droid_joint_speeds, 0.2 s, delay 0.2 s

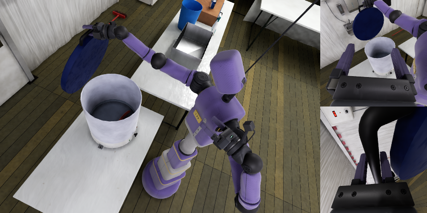R joints 86 50 -21 38 25 -46 -85, 492 -557 947, 79 -56 -24, -17 17 -97, 23. L joints 52 67 12 135 -48 57 -15, 197 100 1020, 28 -96 -7, -91 -24 -34, 68. Torso joints 787. Camera 568 276 1552, -35 -44 -82, -91 38 18

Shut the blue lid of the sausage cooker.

[-0.10, 0.04, 0.02, 0.15, -0.01, -0.05, 0.08, 1.00, -0.02, 0.00, 0.04, 0.00, 0.01, 0.01, 0.01, 0.00, 0.000]
